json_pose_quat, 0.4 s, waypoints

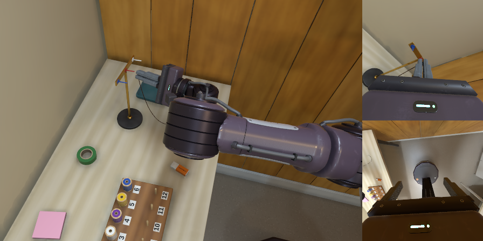R 374 38 493, 0 0 -100, 0 -100 0, 110. L 330 717 269, 24 97 -9, 53 -5 85, 3. Camera -287 501 917, 60 8 -80, 22 -97 7
{"right": {"position": [0.374, 0.038, 0.493], "rotation": [0.001, 1.000, 0.000, -0.001], "gripper": 0.110}, "left": {"position": [0.330, 0.717, 0.269], "rotation": [0.103, -0.288, -0.681, -0.666], "gripper": 0.003}}

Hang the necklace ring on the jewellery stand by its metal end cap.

{"right": {"rotation": [0.000, 1.000, 0.000, 0.000]}, "left": {"position": [0.333, 0.725, 0.268], "gripper": 0.000}}
